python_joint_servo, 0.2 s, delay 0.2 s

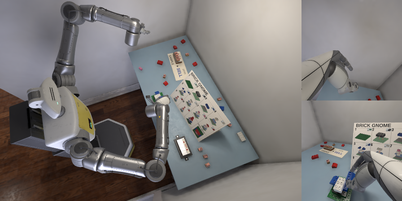R joints 68 51 -63 104 -127 51 -91, 639 -12 892, 2 57 -82, 100 -3 1, 14, tips 15 30 134, 17 72 135, 7 49 68, -11 46 61. L joints 131 65 -124 94 -111 88 -11, 700 391 1164, 76 21 -61, 27 -96 -1, 26, tips 14 -22 134, 16 -80 136, 7 -47 80, -11 -44 71. Torso joints 623. Base. Camera 430 -461 1959, 11 39 -91, 92 -38 -5
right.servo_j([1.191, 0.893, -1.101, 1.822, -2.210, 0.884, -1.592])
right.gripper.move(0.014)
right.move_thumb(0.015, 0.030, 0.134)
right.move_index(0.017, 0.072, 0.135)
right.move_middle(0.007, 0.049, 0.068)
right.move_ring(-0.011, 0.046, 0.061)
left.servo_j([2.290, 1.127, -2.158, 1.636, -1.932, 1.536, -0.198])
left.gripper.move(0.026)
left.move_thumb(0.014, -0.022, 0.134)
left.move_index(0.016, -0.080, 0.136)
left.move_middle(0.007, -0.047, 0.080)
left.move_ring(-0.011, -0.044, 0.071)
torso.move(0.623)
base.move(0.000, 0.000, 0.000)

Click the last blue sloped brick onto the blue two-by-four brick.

right.servo_j([1.158, 0.859, -1.113, 1.810, -2.274, 0.871, -1.567])
right.gripper.move(0.000)
right.move_thumb(0.014, 0.046, 0.130)
right.move_index(0.019, 0.057, 0.130)
right.move_middle(0.007, 0.048, 0.068)
left.gripper.move(0.025)
left.move_ring(-0.011, -0.044, 0.070)
